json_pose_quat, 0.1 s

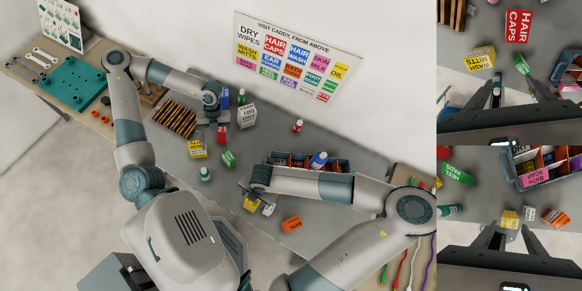R 340 -6 964, 0 0 -100, 21 -98 0, 70. L 390 263 969, -21 -27 -94, 78 -63 1, 94. Base. Camera 116 -85 1890, 27 33 -90, 73 -68 -3
{"right": {"position": [0.340, -0.006, 0.964], "rotation": [0.000, 0.994, 0.107, -0.002], "gripper": 0.070}, "left": {"position": [0.390, 0.263, 0.969], "rotation": [0.079, 0.889, 0.422, -0.157], "gripper": 0.094}, "base": [0.000, 0.000, 0.000]}

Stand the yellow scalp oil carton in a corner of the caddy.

{"left": {"position": [0.362, 0.321, 0.965], "rotation": [0.075, 0.884, 0.434, -0.156]}}
